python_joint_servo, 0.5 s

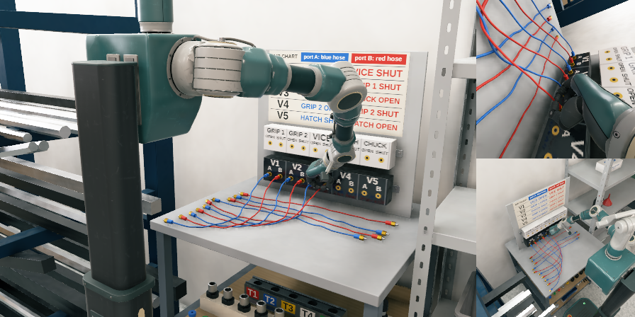R joints 83 24 -135 56 13 22 37, 688 -106 68, 52 -1 -86, 2 100 0, 0, tips 19 40 106, 19 52 107, 7 45 63, -10 43 55, -22 42 50. Torso joints 865. Base. Camera -651 -737 562, 78 57 -26, 59 -81 0
arm.servo_j([1.451, 0.420, -2.361, 0.981, 0.230, 0.381, 0.641])
arm.gripper.move(0.000)
arm.move_thumb(0.019, 0.040, 0.106)
arm.move_index(0.019, 0.052, 0.107)
arm.move_middle(0.007, 0.045, 0.063)
arm.move_ring(-0.010, 0.043, 0.055)
arm.move_little(-0.022, 0.042, 0.050)
torso.move(0.865)
base.move(0.000, 0.000, 0.000)

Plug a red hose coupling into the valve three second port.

arm.servo_j([1.452, 0.457, -2.319, 1.032, 0.151, 0.344, 0.678])
arm.gripper.move(0.006)
arm.move_thumb(0.017, 0.031, 0.107)
arm.move_index(0.018, 0.063, 0.108)
arm.move_middle(0.006, 0.043, 0.074)
arm.move_ring(-0.010, 0.040, 0.066)
arm.move_little(-0.021, 0.040, 0.058)
